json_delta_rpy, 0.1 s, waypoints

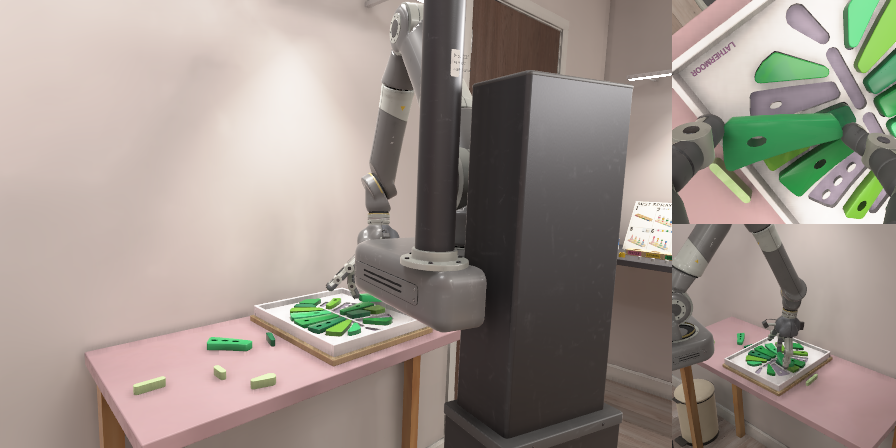R 450 -53 948, -15 6 -99, 36 93 0, 98, tips 0 -62 177, 30 127 155, 0 59 178, -30 125 157. Base. Camera -535 515 1259, 91 -41 -12, -41 -91 1

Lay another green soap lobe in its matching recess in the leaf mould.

{"arm": {"position": {"x": -13.9, "y": 17.5, "z": -31.8}, "rotation": {"roll": -0.1, "pitch": 0.5, "yaw": 5.0}, "grip": 0.55, "thumb": {"thumb_x": 0.0, "thumb_y": 3.9, "thumb_z": 0.3}, "index": {"index_x": 0.0, "index_y": -0.1, "index_z": 0.1}, "middle": {"middle_x": 0.0, "middle_y": -5.4, "middle_z": -0.1}, "ring": {"ring_x": 0.0, "ring_y": 2.1, "ring_z": -2.3}}}
